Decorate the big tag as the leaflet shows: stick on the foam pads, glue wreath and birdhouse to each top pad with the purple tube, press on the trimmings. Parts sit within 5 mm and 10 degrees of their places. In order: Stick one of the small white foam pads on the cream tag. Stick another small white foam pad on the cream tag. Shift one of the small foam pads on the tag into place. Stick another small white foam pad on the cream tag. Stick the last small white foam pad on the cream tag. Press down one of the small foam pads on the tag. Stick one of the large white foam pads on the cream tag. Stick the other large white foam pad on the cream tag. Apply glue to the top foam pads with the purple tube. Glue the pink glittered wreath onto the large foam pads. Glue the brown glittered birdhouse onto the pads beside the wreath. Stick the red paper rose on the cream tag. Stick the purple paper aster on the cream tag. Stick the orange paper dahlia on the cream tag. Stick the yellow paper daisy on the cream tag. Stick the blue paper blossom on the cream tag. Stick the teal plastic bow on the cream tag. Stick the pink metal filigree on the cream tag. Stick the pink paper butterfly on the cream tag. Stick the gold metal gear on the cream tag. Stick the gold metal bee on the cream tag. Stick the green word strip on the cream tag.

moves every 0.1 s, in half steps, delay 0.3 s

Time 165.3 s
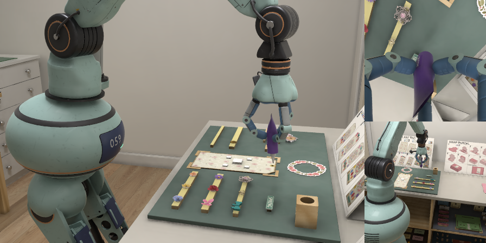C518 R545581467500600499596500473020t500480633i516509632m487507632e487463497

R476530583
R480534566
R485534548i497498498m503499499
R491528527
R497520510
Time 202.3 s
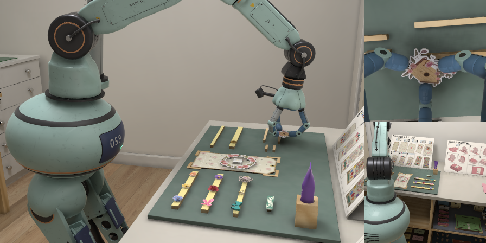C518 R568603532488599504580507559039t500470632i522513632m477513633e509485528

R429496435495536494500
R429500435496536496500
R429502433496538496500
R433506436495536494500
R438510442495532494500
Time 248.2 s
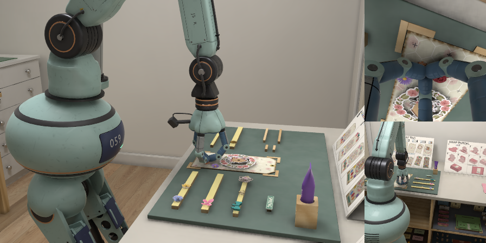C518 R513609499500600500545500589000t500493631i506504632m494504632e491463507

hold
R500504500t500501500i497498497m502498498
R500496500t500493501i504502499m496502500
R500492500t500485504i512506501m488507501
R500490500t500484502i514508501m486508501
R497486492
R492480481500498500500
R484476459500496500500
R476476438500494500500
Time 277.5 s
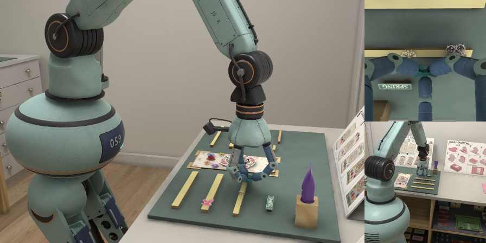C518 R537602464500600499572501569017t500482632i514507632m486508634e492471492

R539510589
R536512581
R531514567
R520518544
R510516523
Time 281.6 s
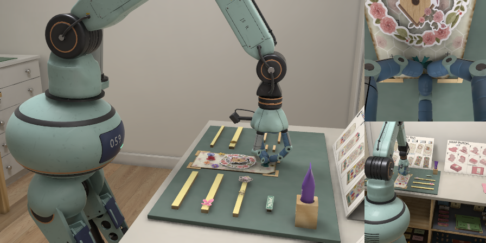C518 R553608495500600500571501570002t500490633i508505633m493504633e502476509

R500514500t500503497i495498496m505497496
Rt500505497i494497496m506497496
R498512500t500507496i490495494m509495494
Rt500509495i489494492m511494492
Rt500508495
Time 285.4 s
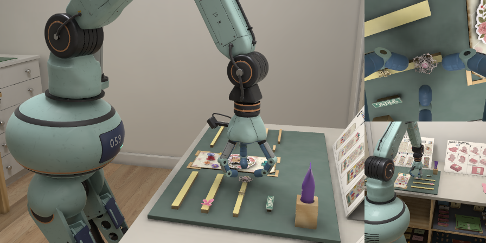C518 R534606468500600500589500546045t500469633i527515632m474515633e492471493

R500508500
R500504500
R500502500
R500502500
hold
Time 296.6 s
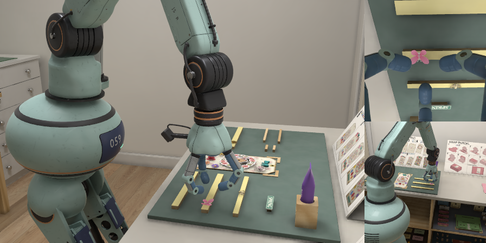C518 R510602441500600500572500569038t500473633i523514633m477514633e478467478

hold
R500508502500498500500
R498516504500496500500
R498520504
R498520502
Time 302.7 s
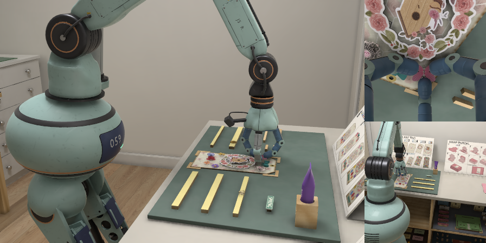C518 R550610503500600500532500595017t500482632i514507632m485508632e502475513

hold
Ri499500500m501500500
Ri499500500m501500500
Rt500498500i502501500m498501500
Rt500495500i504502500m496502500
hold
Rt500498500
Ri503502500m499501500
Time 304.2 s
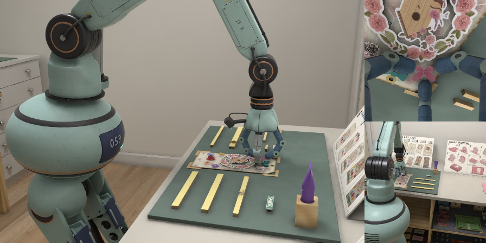C518 R550610503500600500532500595027t500478632i519510632m481510633e502475513

hold
R500498500
hold
hold
hold
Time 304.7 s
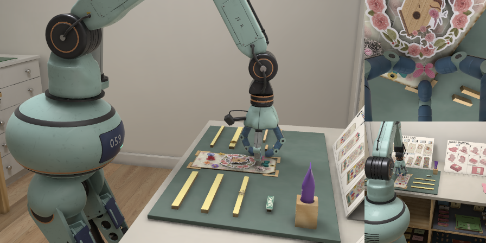C518 R549608503500600500532500595027t500478632i519511632m481510633e501474513

R502500500t500505500i496498500m505498500
R504502500
R504502500t500504500i496498500
R504502500t500504500i496497500m504497500
Ri496497500m504497500
R504502500t500504500i496497500m504497500
Rt500504500i496498500m505498500
R500502502t500504500i496498500m505498500
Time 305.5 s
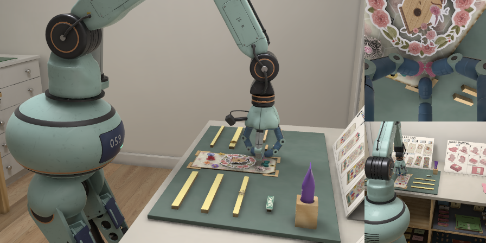C518 R550609503500600500532500595014t500485632i513507633m487507633e502474513

R500506502t500504500i496498500m505498500
R500508500t500504500i496498500m505497500
R500512498t500504500i495497500
R498516500t500505500
R498518500t500502499i497499498m503498498
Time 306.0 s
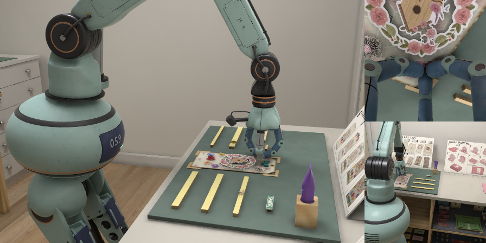C518 R551610503500600500532500595001t500491632i508504633m494504633e502475513

Rt500503497i495497496m506497496
hold
hold
hold
hold
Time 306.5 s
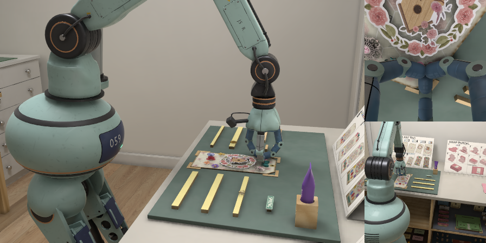C518 R551610503501600500532500595000t500492632i507504632m494504632e503476513

hold
R498506500t500502499i497499498m503498498
R498498500t500495501i504502500m496502500
R498494500t500488501i511506501m489506501
R498488502t500486502i513508501m487508501
R495480507t500491500
R490474517t500496500
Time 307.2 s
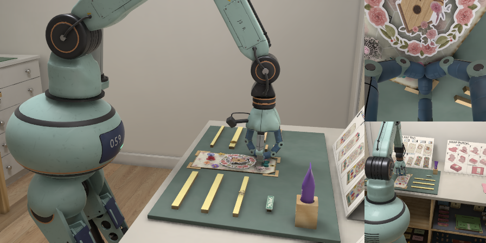C518 R551609503500600500532500595014t500483632i513507632m488507632e502475513

R478468540
R464468564
R456474581m499500500
R452484585
R456494581
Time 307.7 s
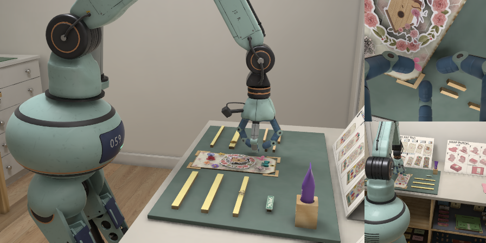C518 R546603512500600499532500595030t500477633i520512632m481511633e497467518

R461502572
R473512549
R484514526
R493510511
hold
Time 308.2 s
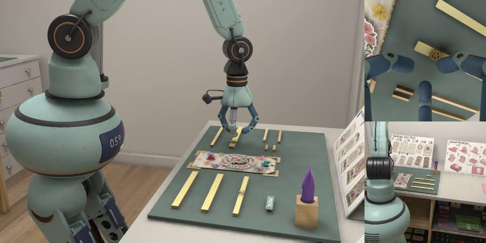C518 R535601531500600499532501595030t500477633i520512632m480511633e494462529

hold
hold
R500508500
R502516500
R502520500
R500520500
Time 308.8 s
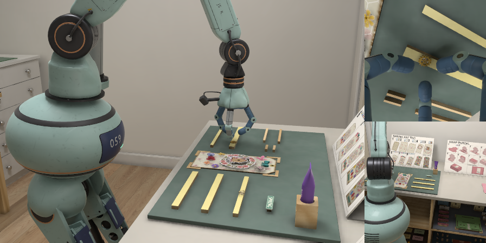C518 R534603533500600500532500595030t500477633i520512632m480511633e495463529

R500518500
R500514498
R500508498
R500506500
hold
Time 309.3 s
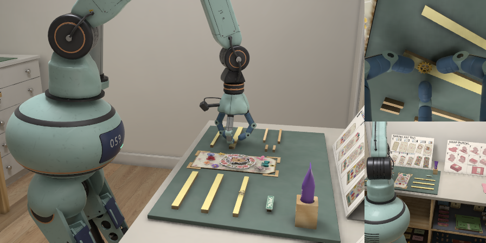C518 R535608533500600500532500595030t500477633i520512632m480511633e497467529

hold
hold
Rt500505500i496498500m505497500
hold
Rt500505500i496498500m505497500
Rt500504500i496497500m505497500
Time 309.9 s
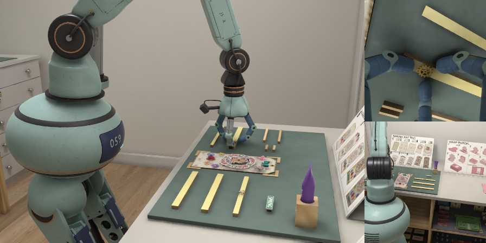C518 R535609533500600500532500595026t500479633i519511632m482510633e498467529

Rt500504500i496497500m505497500
Rt500504500i496497500m505497500
Rt500504500i496498500m500500499
Rt500500499i499500499m503499498
Rt500501498i497498498m505497496
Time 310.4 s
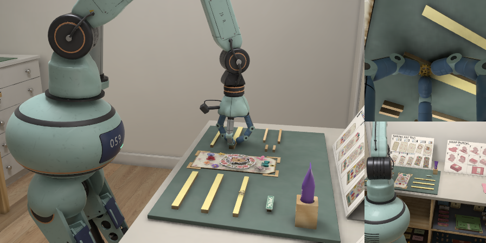C518 R535609533500600500532500595014t500485633i514508633m487507634e498467529

hold
Rm504498498
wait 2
R498498500
R498496498
R494488497
R489478491
R470476477
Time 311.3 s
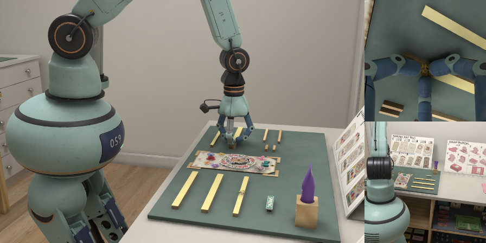C518 R534608533500600500532500595013t500485632i513507632m487507633e498467529

R450480463
R437486452
R429494449
R433506452
R444516459
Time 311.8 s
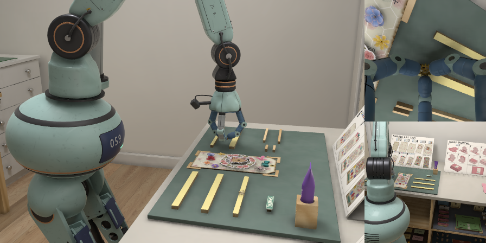C518 R522603524501600500532500595013t500485632i513507633m488507633e491460525

R465520473
R485518487
R493510495
hold
R500500500i497499498m503498499
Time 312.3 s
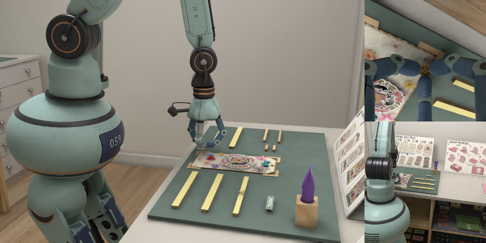C518 R511607516500600500532500595013t500485632i513507633m488507633e490460518

hold
hold
R502504502500504500500
R502508502500508500500
R502512502500508500500
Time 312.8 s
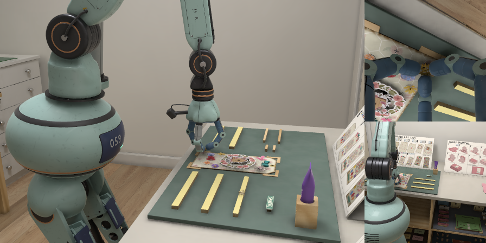C518 R511607516500600500533500594013t500485632i513507632m487507634e491460518

R500512502500506500500
R500510500
R500506500
R500504500
hold
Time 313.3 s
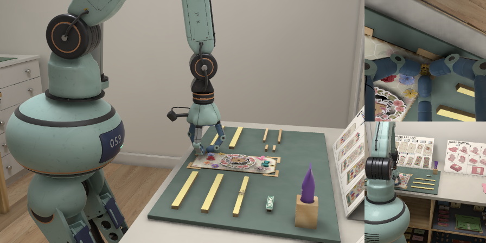C518 R512610516500600500538500593013t500485632i513507632m487507634e493462518

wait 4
R500500500
hold
hold
hold
R500502500t500501500i498499499m502499499
Rt500501500i499500500m501500500
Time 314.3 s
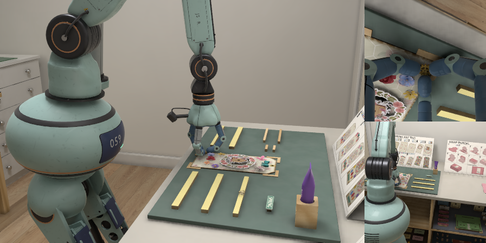C518 R512610516500600500538500593013t500485632i513507632m487506634e493462518

Rt500498500i502501500m498501500
R500500500t500496500i504502500m496502500
R500498500t500495500i504502500
R500494500t500497500i503502500m496503500
R500494500
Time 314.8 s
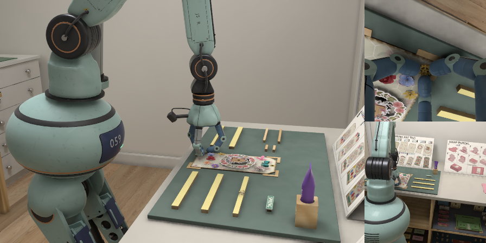C518 R512610516500600500538500593017t500483632i514508632m486507633e493462518

R500494500
Rm500501499
Rm500500499
hold
hold
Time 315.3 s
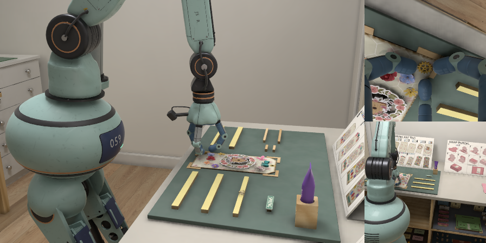C518 R512609516500600500538500593024t500480632i517509632m483510632e492461518

R500500502t500505500i496498500m504498500
R500500504
R500500504t500505500i496498500m504498500
R500502504t500504500i496498500m504498500
R500502504t500504500i496498500m504498500
R500500504t500504500i496498500m504497500
Rt500504500i496498500m504497500
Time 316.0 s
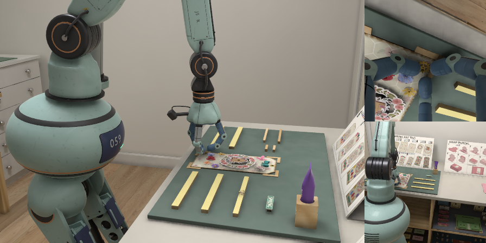C518 R512609517500600500538500593013t500486632i513507632m487508633e492461519

R500502500t500504500i496498500m504497500
R500506500t500505500i496498500m505498500
R500508500t500505500i496498500m505498500
R502512500t500501499i498499499m502499498
R500516500t500504497i495497496m506496496
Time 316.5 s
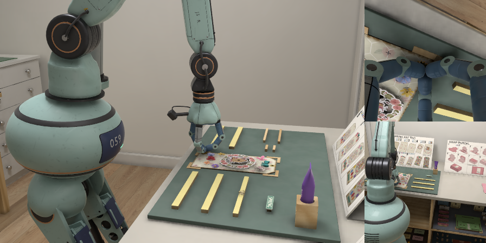C518 R512610518500600500538500593000t500493633i507504633m493504633e493462519

R500516500t500506496i491495494m509494494
R500514500t500508496i490494493m511494493
Ri490494494
Rt500506497m510495494
hold
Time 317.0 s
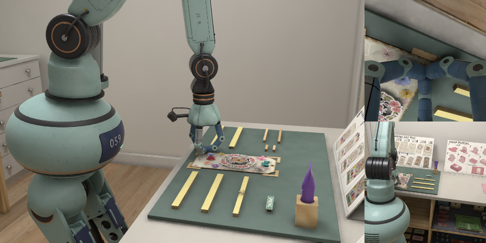C518 R512610518500600500538500593000t500494631i507504631m493503631e493462519

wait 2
R500506500t500504498i492496495m508496495
R500498500t500496500i500501499m500501499
R500494498t500486503i510506501m490506501
R500490498t500484502i513508501m487508501
R501480492500504500500t500488501
R506470479500508500500
R514466454500518500500
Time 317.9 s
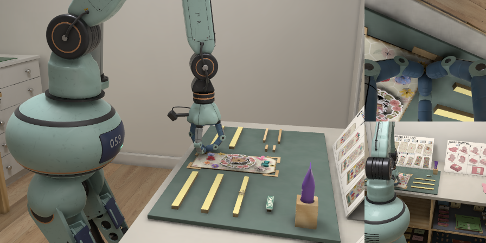C518 R512608518500600500538500593022t500480633i516509632m484509632e492461519

R519466428500530500500i501500500
R523472411500536500500
R525480405500536502500
R527488403500536502500
R526492401500538500500
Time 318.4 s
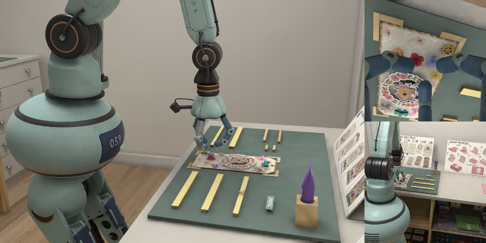C518 R517600500500600500559500581030t500477633i520511633m480511633e486456511

R527494403498538500500
R527496403498536500500
R527502403498536500500
R526506401498538498500
R525510407498536498500
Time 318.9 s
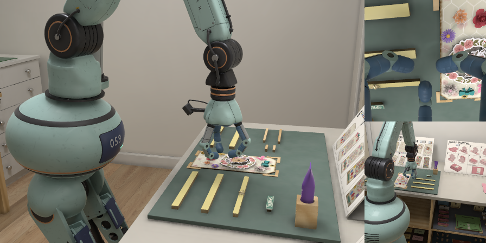C518 R524598474500600501583500555030t500477633i520511633m480511633e485460498

R522514419498530500500
R516518442500522500500
R509518469500512498500
R503510488498504498500
hold
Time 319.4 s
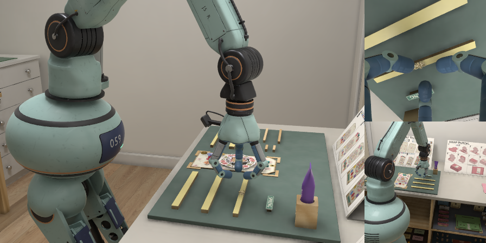C518 R529601453500600501595500532030t500477633i520511633m480511633e487470486

hold
R500500502500500500500
R500502500
R500508502
R502514502
R502520504
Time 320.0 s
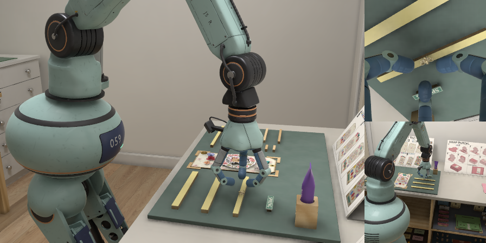C518 R529603452500600500595500530030t500477633i520511633m480511633e488471485

R500522504
R500520502
R500514500
R500508500
R500504500
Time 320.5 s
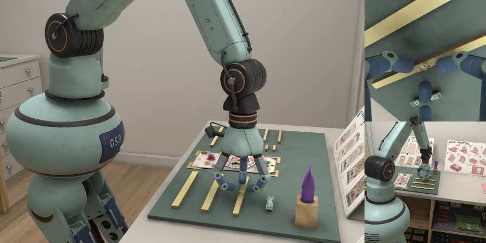C518 R530607453500600500595500530030t500477633i520511633m480511633e490474484

R500502500
hold
hold
Rt500506500i495498500m505498500
hold
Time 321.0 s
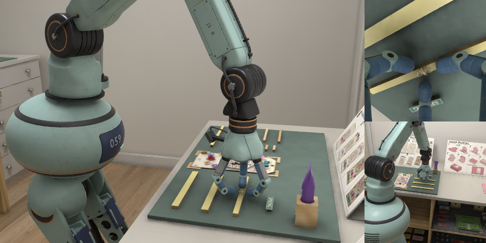C518 R530609453500600500595500530030t500477633i520511633m480511633e490475484

Ri495497500m505497500
Rt500504500i496497500m505497500
Ri496497500m505497500
Rt500504500i495497500m505497500
Rt500504500i495497500m501499500
Rt500505499i495497499m499500499
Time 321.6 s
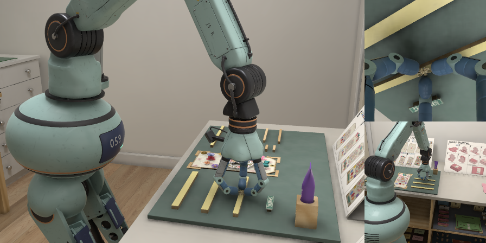C518 R530609453500600500595500530015t500484633i513508633m487508633e490475484

Rt500501499i498499498m503498498
Rt500500499i498499498m505497498
hold
Rm504498499
hold
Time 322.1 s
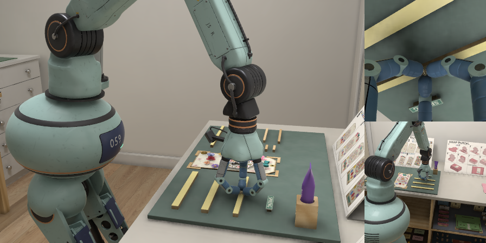C518 R530609453500600500595500530008t500487633i510505633m490505633e490475484

hold
R500498500
R498494502
R495486509
R488478521500496500500
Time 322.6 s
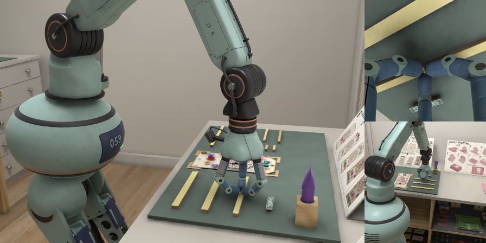C518 R530609453500600500595500530007t500487633i510504633m490505633e490475484

R474474547500492500500
R459478572500488502500
R450484587500486500500
R447490594500484500500
R445498596500484502500
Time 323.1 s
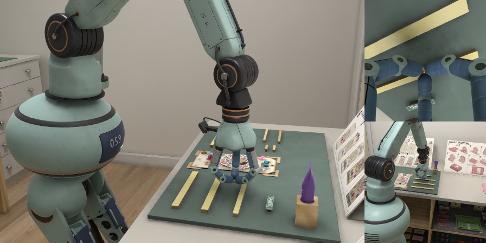C518 R524603462500600500594500535007t500487633i510504633m490505633e487467490

R447504594502484502500
R450512587502484500500
R456518579500486500500
R471520553500492502500
R485518528502496502500
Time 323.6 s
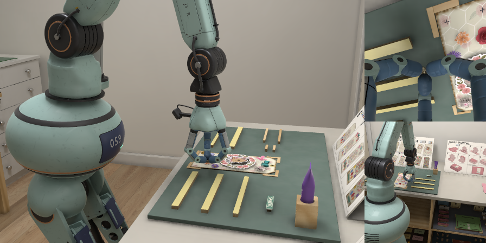C518 R510603488500600499587500549007t500487633i510504633m490505633e484458502

R493512513
hold
hold
hold
R500506500500498500500
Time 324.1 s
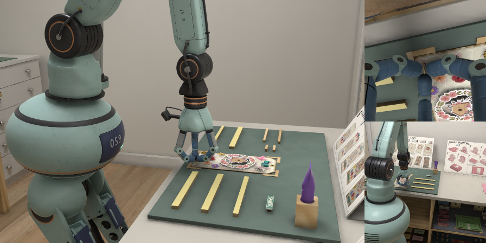C518 R505607496500600500585500552007t500487633i510504633m490505633e487460505

R500510500500496500500
R500512500
R500510500500498500500
R500510500
R500508500
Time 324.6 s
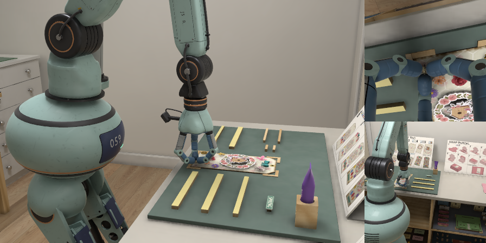C518 R505609496500600500584500554007t500487633i510504633m490505633e488461504

R500504500
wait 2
Ri499500499m501500499
Rt500501500i499500500m501500500
Rt500498500i502501500m498501500
R500498500t500495500i504502500m496502500
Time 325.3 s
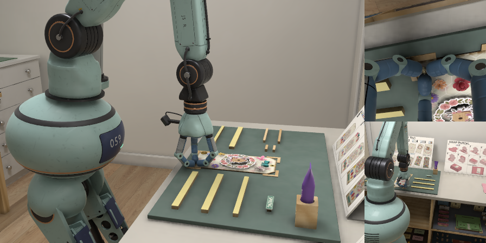C518 R505610496500600500584500554007t500487633i510504633m490505633e489462504

R500494500t500493500i507504500m493504500
R500494500t500496500i505504500m494504500
R500494500t500499500m497502500
R500494500
R500496500i500501500
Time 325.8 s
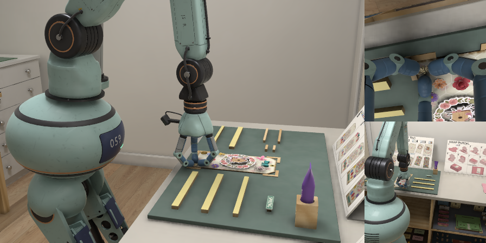C518 R505609496500600500584500554020t500481633i516508633m485508633e489462504

hold
hold
R502500502t500505500i496497500m505498500
R504500504
R504502504t500505500i495497500m505497500
R504502502t500504500i495498500m505497500
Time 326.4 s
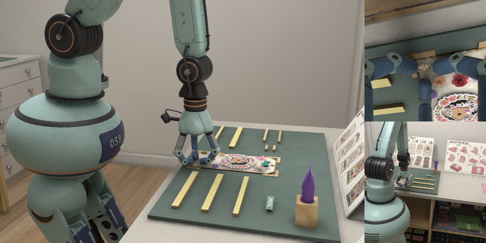C518 R506608496500600500584500554019t500483633i516509633m485509633e488461504

Rt500504500i495498500m505497500
Rt500504500i495497500m505497500
R500504502t500505500i495497500m505497500
R500508500t500505500i495497500
R500512500t500501499i498499498m502499498
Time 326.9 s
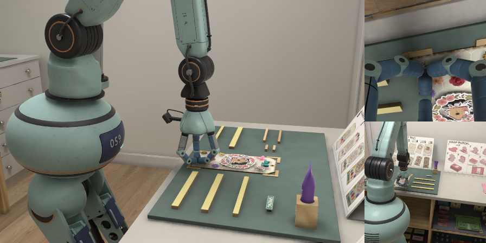C518 R506609497500600500584500554003t500490633i508505633m492504633e489461505

R500514500t500503497i495497495m506496495
R500514500t500503498i494496495
R500512500
hold
hold
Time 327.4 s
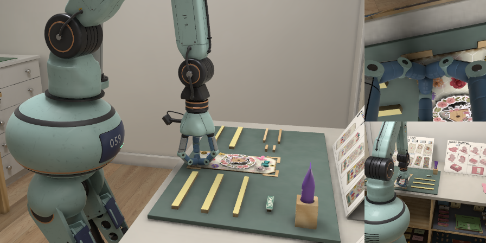C518 R507610497500600500584500554000t500493631i507504632m494504632e490462504

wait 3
R500504500t500501500i496498497m504497497
R500498500t500495501i503502499m497501499
R500494500t500487503i510506500m489506500
R500488500t500485503i512507501m487507501
R503480494500504500500t500490500
R512474483500508500500t500496499
R528470459500518500500
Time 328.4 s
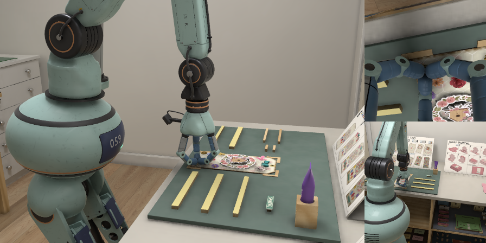C518 R507609497500600500584500554013t500484633i512507632m488507631e488461505

R540470440500528500500
R551474425500534500500
R556480418500536500500
R556488416500536500500
R556492416500536500500
